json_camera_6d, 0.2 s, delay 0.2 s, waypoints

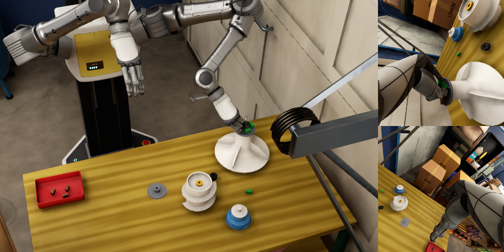R -170 -144 1584, -1 71 71, 33 67 -67, 104, tips 9 -10 133, 25 112 135, 7 113 135, -11 113 131. L 186 4 1947, 53 47 70, -32 -66 68, 9, tips 15 -31 134, 17 -65 136, 7 -48 68, -11 -46 60. Base. Camera 1544, 1 -71 -70
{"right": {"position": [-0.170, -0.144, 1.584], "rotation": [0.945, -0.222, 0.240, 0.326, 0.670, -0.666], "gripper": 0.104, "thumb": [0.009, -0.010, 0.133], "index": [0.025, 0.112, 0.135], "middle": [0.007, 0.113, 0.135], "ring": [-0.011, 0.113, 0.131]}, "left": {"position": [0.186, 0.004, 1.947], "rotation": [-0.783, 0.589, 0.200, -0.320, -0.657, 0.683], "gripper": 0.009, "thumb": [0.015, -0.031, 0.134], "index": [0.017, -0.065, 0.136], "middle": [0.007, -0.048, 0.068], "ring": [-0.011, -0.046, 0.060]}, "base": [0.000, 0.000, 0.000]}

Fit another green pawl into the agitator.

{"right": {"position": [-0.170, -0.144, 1.584], "rotation": [0.945, -0.222, 0.239, 0.326, 0.670, -0.667], "gripper": 0.104, "thumb": [0.009, -0.010, 0.133], "index": [0.025, 0.112, 0.135], "middle": [0.007, 0.113, 0.135], "ring": [-0.011, 0.113, 0.131]}, "left": {"position": [0.186, 0.004, 1.947], "rotation": [-0.782, 0.590, 0.199, -0.320, -0.655, 0.684], "gripper": 0.012, "thumb": [0.015, -0.029, 0.134], "index": [0.017, -0.067, 0.136], "middle": [0.007, -0.047, 0.069], "ring": [-0.011, -0.045, 0.061]}, "base": [0.000, 0.000, 0.000]}
